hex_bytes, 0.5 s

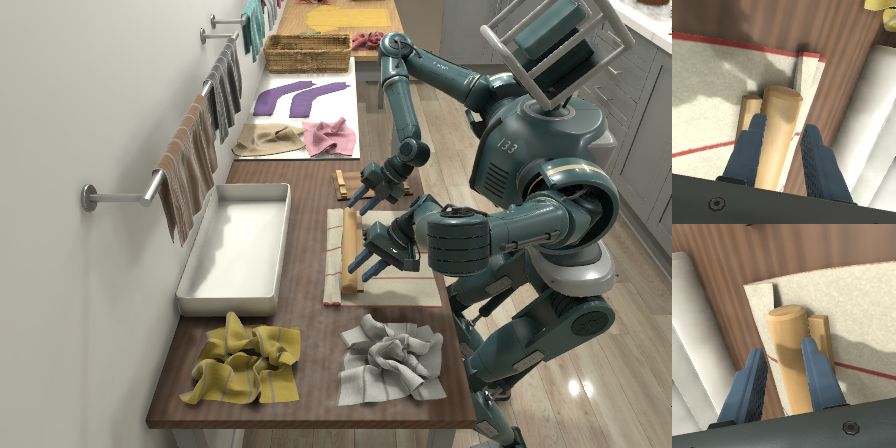R 45 765 1078, -64 76 1, 76 64 0, 30. L 41 766 829, -65 76 -1, -76 -65 1, 30. Base. Camera 819, -1 61 80, 100 2 0

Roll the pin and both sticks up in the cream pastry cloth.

89C75F7C16228007FCBAA8A189B7C49DB7F77FFB9A800800800
